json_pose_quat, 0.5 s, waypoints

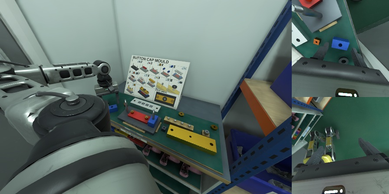R 200 -299 1053, 0 0 -100, 0 -100 0, 110. L 148 561 894, 0 0 -100, -99 14 0, 72. Base. Head 58 35. Camera 87 75 1252, 43 69 -58, 85 -53 0
{"right": {"position": [0.200, -0.299, 1.053], "rotation": [0.000, -1.000, 0.000, 0.000], "gripper": 0.110}, "left": {"position": [0.148, 0.561, 0.894], "rotation": [0.002, 0.656, -0.755, 0.001], "gripper": 0.072}, "base": [0.000, 0.000, 0.000], "head": [1.014, 0.615]}

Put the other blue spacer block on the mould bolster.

{"left": {"position": [0.148, 0.561, 0.861]}, "head": [1.011, 0.615]}
